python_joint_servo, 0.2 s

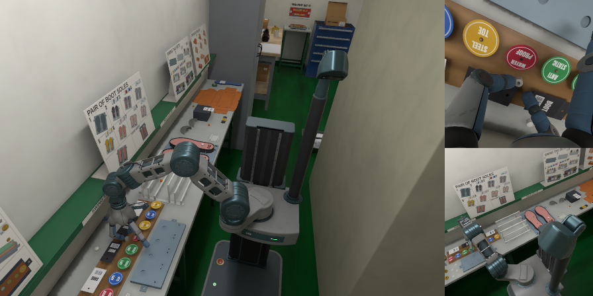R joints 32 46 36 86 -5 59 -53, 313 -512 896, 4 4 -100, 94 -35 2, 20, tips 0 -20 157, 124 0 138, 0 19 157, -124 0 139. Torso joints 578. Base. Camera 967 -11 1855, -81 -15 -56, -21 98 5
arm.servo_j([0.560, 0.795, 0.631, 1.504, -0.089, 1.032, -0.919])
arm.gripper.move(0.020)
arm.move_thumb(0.000, -0.020, 0.157)
arm.move_index(0.124, 0.000, 0.138)
arm.move_middle(0.000, 0.019, 0.157)
arm.move_ring(-0.124, 0.000, 0.139)
torso.move(0.578)
base.move(0.000, 0.000, 0.000)

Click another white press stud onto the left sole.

arm.servo_j([0.557, 0.798, 0.647, 1.515, -0.084, 1.002, -0.923])
arm.gripper.move(0.021)
arm.move_middle(0.000, 0.020, 0.157)
arm.move_ring(-0.124, 0.000, 0.138)
